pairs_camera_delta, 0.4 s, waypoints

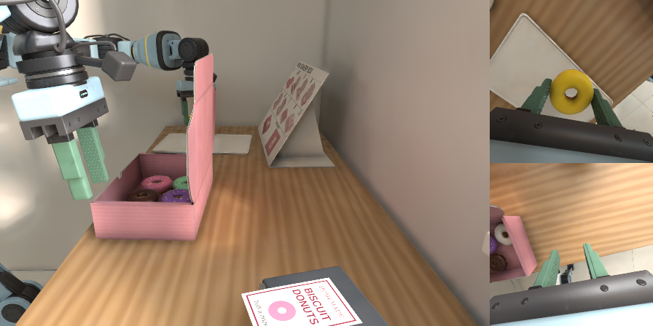R -194 23 445, 14 93 34, -3 35 -94, 40. L -147 -137 1113, 2 95 30, -89 15 -42, 65. Base. Camera 368, 0 -94 -35

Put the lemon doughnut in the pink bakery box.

R: position x=+0 y=+0 z=+0 | L: position x=-25 y=+46 z=-157 rotation rx=-0.2 ry=-5.8 rz=-1.7 grip=-2 | base forward=+0 left=+0 turn_left=+0.0
